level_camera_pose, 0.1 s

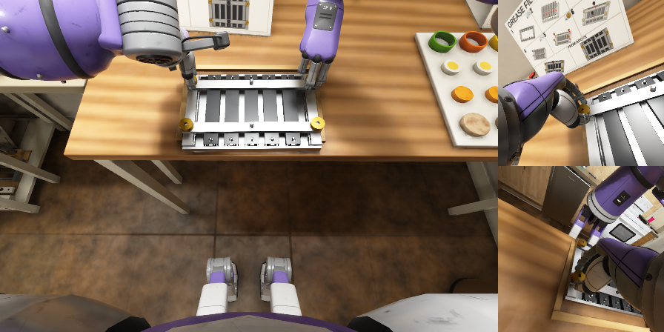R 138 382 354, 0 100 0, -21 0 -98, 20, tips 14 29 124, 24 63 126, 6 64 125, -10 40 60. L -127 383 352, -1 100 0, 24 0 -97, 18, tips 16 -29 124, 24 -63 125, 5 -62 125, -10 -41 60. Base. Head 0 69. Camera 434, 0 93 36, 100 0 0
R535596339500600500479500402020t500500500i500500500m500500500r500500500 L468596338499600500524500403018t500500500i500500500m500500500r500500500 B500500500 E500500

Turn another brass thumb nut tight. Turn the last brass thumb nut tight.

R535596339500600500441500419005t504519494i498488496m500492496r500501497 L468596338500600500481500402004t502476492i498510497m500510495r500500498
